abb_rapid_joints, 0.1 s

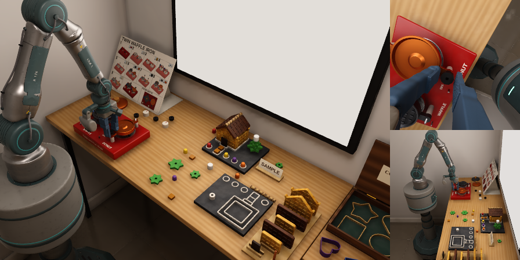R joints -10 25 137 0 18 -94, 388 63 102, 0 0 -100, -97 -24 0, 33. Torso joints 271. Base. Camera -185 -1105 1139, 53 56 -63, 73 -68 0
MoveAbsJ [-9.9,25.4,136.9,0.3,17.7,-94.3], vmax, fine, tool0;
g_MoveTo 32.5;
Set_torso [270.7];
Set_base [0.0,0.0,0.0];

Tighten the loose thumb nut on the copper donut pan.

MoveAbsJ [-8.6,25.6,136.4,-0.1,18.1,-127.3], vmax, fine, tool0;
Set_base [0.1,0.2,0.0];
